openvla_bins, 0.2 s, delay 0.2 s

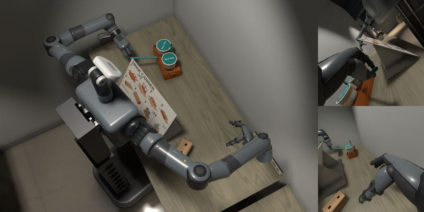R 358 137 1661, -66 13 74, 28 -87 41, 96, tips 17 -13 122, 29 104 124, 6 107 125, -18 107 121. L -181 -292 1963, 41 68 61, -46 -43 78, 0, tips 17 -36 124, 25 -59 125, 6 -44 68, -13 -41 60. Base. Camera 1792, -4 -43 -90

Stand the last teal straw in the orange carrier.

128 128 128 128 128 128 255 128 128 128 128 128 128 128 128 128 128 128 128 133 121 115 114 106 135 0 128 128 128 128 128 128 128 128 128 128 128 128 128 128 128
